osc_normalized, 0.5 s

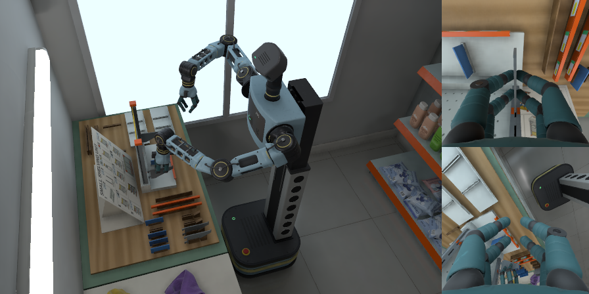R 357 -313 250, 6 12 -99, -87 50 0, 14, tips 18 -15 131, 19 15 131, -19 16 131, -19 -16 131. L 559 -38 141, 17 -2 -99, 6 100 -1, 0, tips 19 6 130, 19 -7 130, -19 -6 131, -19 7 131. Base. Camera 661 1208 1611, -21 -65 -73, -96 28 2

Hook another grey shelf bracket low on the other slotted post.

[0.000, 0.000, 0.000, 0.000, 0.000, 0.000, 0.74, 0.000, 0.000, 0.000, 0.000, 0.000, 0.000, 0.000, 0.000, 0.000, 0.000, 0.000, 0.000, 0.016, -0.004, 0.002, 0.000, 0.000, 0.000, 1.00, 0.000, 0.000, 0.000, 0.000, 0.000, 0.000, 0.000, 0.000, 0.000, 0.000, 0.000, 0.000, 0.000, 0.000, 0.000]
